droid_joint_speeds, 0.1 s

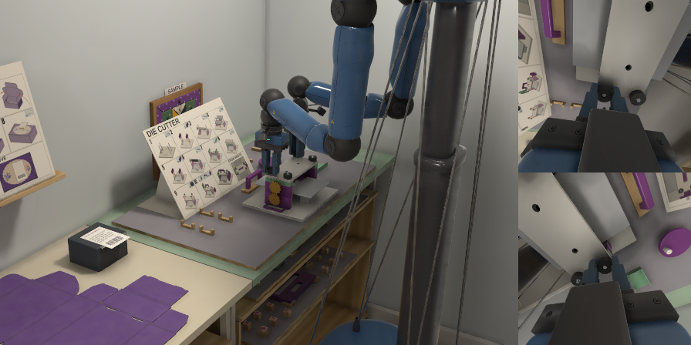R joints -24 -4 108 0 -104 -43, 380 -82 147, 0 0 -100, 92 -39 0, 26. L joints -23 -5 108 0 -104 -67, 379 88 146, 0 0 -100, -100 0 0, 25. Torso joints 831. Base. Camera -625 1845 1001, 47 -79 -39, -86 -52 1

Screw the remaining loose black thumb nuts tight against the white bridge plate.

[0.00, 0.01, -0.01, 0.00, -0.01, 1.79, 1.00, 0.00, 0.00, 0.00, 0.00, 0.01, -2.23, 1.00, 0.000, 0.000, 0.000, 0.00]
